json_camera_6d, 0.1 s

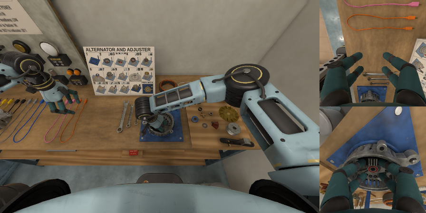R -6 96 594, 23 40 89, -82 -41 40, 26, tips 18 -22 131, 19 20 130, -19 22 131, -19 -22 131. L -414 0 517, 0 58 82, -1 -82 58, 44, tips 19 30 131, 19 -30 131, -19 -30 131, -19 30 131. Base. Head 0 54. Camera 580, 0 -58 -81
{"right": {"position": [-0.006, 0.096, 0.594], "rotation": [-0.521, 0.820, -0.238, -0.823, -0.408, 0.395], "gripper": 0.026, "thumb": [0.018, -0.022, 0.131], "index": [0.019, 0.020, 0.130], "middle": [-0.019, 0.022, 0.131], "ring": [-0.019, -0.022, 0.131]}, "left": {"position": [-0.414, 0.000, 0.517], "rotation": [-1.000, 0.006, -0.004, -0.007, -0.815, 0.579], "gripper": 0.044, "thumb": [0.019, 0.030, 0.131], "index": [0.019, -0.030, 0.131], "middle": [-0.019, -0.030, 0.131], "ring": [-0.019, 0.030, 0.131]}, "base": [0.000, 0.000, 0.000], "head": [0.001, 0.950]}

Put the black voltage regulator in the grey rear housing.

{"right": {"position": [-0.006, 0.098, 0.596], "rotation": [-0.519, 0.822, -0.237, -0.824, -0.406, 0.396], "gripper": 0.029, "thumb": [0.018, -0.022, 0.131], "index": [0.019, 0.023, 0.132], "middle": [-0.019, 0.022, 0.131], "ring": [-0.019, -0.022, 0.131]}, "left": {"position": [-0.415, 0.000, 0.517], "rotation": [-1.000, 0.006, -0.004, -0.007, -0.815, 0.580], "gripper": 0.044, "thumb": [0.019, 0.030, 0.131], "index": [0.019, -0.030, 0.131], "middle": [-0.019, -0.030, 0.131], "ring": [-0.019, 0.030, 0.131]}, "base": [0.000, 0.000, 0.000], "head": [0.000, 0.950]}
